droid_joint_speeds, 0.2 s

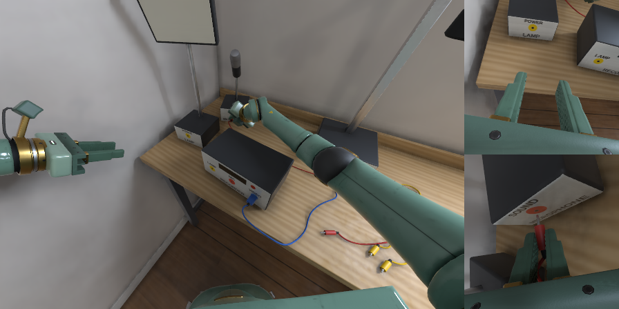R joints 70 8 -53 49 -148 48 47, 762 -66 52, 69 36 -63, -21 -74 -65, 11. L joints 80 90 -75 130 -98 37 -14, 466 274 184, 60 -56 -57, -68 -74 1, 36. Torso joints 305. Base. Head -5 48. Camera 158 -7 478, 67 -6 -74, -9 -100 0

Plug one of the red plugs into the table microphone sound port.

[0.02, -0.02, 0.00, -0.04, 0.02, -0.01, -0.02, 1.00, 0.00, 0.00, 0.00, 0.00, 0.00, 0.00, 0.00, 0.67, 0.000, 0.000, 0.000, 0.00, 0.00, 0.00]
